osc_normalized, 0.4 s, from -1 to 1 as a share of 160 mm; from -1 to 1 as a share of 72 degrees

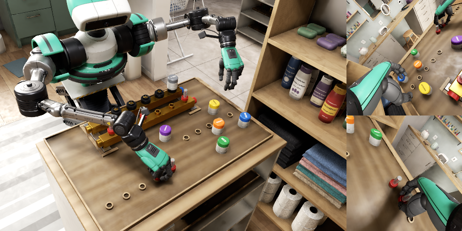R 712 -107 896, 1 0 -100, 86 51 0, 18, tips 16 32 123, 24 63 124, 6 67 125, -10 40 59, -21 40 53. L 575 307 1023, 0 -1 -100, -94 33 0, 47, tips 15 -16 124, 24 -78 125, 6 -78 125, -10 -40 66, -21 -39 59. Base. Camera 1216 -487 1707, -57 49 -66, 60 80 6

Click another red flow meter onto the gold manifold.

[-0.056, 0.034, 0.142, 0.000, 0.000, 0.000, 0.93, 0.000, 0.000, 0.000, 0.000, 0.000, 0.000, 0.000, 0.000, 0.000, -0.005, 0.010, -0.013, -0.001, 0.003, -0.006, 0.000, 0.000, 0.000, 0.000, 0.000, 0.000, 0.01, 0.000, 0.000, 0.000, 0.000, 0.000, 0.000, 0.000, 0.000, 0.000, 0.000, 0.000, 0.000, 0.000, 0.000, 0.000, 0.000, 0.000, 0.000]
